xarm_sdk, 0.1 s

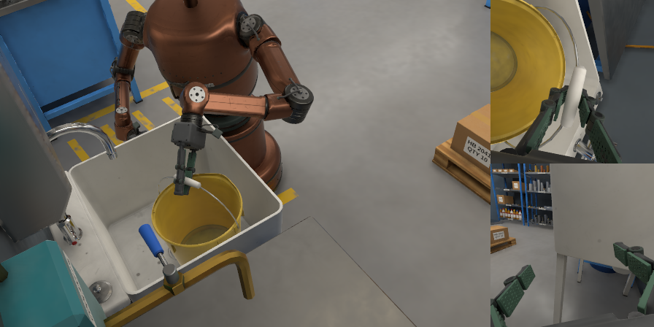R 450 -96 593, 46 89 -7, 84 -41 35, 138. L 861 188 927, 81 0 -59, 58 -18 79, 23. Camera 1651 674 1918, -66 -24 -72, -23 97 -11
right.set_servo_cartesian([449.5, -95.9, 592.9, 102.0, -69.3, 141.4])
right.set_gripper_position(850)
left.set_servo_cartesian([860.8, 187.8, 926.6, 126.8, -8.5, 83.9])
left.set_gripper_position(145)

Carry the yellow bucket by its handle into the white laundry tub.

right.set_servo_cartesian([449.5, -95.7, 593.3, 102.0, -69.3, 141.4])
left.set_servo_cartesian([854.9, 186.7, 929.1, 127.3, -8.7, 83.9])
left.set_gripper_position(338)
